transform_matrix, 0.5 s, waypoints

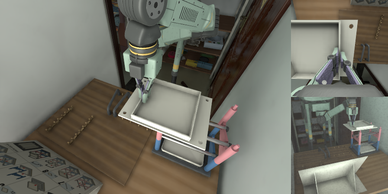R 738 111 332, 1 1 -100, -6 -100 -1, 4. Base. Camera 1006 213 643, -62 -23 -75, -34 94 0
matrix: 0.998 -0.063 0.008 0.738 -0.063 -0.998 0.008 0.111 0.007 -0.008 -1.000 0.332; gripper: 0.004
base: 0.000 0.000 0.000

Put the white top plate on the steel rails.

matrix: 0.998 -0.067 0.000 0.698 -0.067 -0.998 0.005 0.213 -0.001 -0.005 -1.000 0.322; gripper: 0.000
